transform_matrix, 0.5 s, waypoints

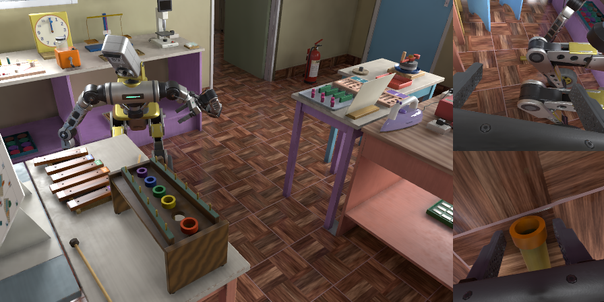R 105 -383 34, 14 4 -99, -29 96 0, 60. L 245 239 693, -1 -85 -52, -100 -1 3, 110. Base. Camera 2034 75 1599, -82 20 -53, 22 98 4
right matrix: -0.947 -0.292 0.137 0.105 -0.289 0.957 0.039 -0.383 -0.143 -0.003 -0.990 0.034; gripper: 0.060
left matrix: 0.032 -0.999 -0.013 0.245 -0.525 -0.006 -0.851 0.239 0.851 0.034 -0.525 0.693; gripper: 0.110
base: 0.000 0.000 0.000

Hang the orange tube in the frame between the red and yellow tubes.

right matrix: -0.945 -0.297 0.138 0.105 -0.294 0.955 0.045 -0.383 -0.145 0.002 -0.989 0.024; gripper: 0.020
